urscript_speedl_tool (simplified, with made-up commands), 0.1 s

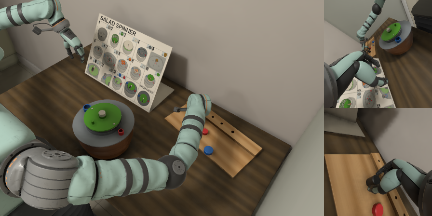R 164 843 727, 0 100 0, 31 0 95, 23, tips 13 15 105, 13 64 106, 5 37 63. L -314 652 854, 0 100 0, -88 0 48, 24, tips 13 -14 104, 13 -64 105, 6 -36 62. Base. Camera 878, 2 74 68, 100 -3 0

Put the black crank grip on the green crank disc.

right: speedl(in_tool([0.000, 0.000, 0.000, 0.00, 0.00, 0.00]), a=5)
right: rq_move(189)
right: set_thumb([-0.001, 0.021, 0.004])
right: set_index([-0.001, -0.017, 0.004])
right: set_middle([0.000, 0.000, 0.000])
left: speedl(in_tool([0.000, 0.000, 0.000, 0.00, 0.00, 0.00]), a=5)
left: rq_move(179)
left: set_thumb([0.000, 0.000, 0.000])
left: set_index([0.000, 0.000, 0.000])
left: set_middle([0.000, 0.000, 0.000])
set_base([0.000, 0.000, 0.00])
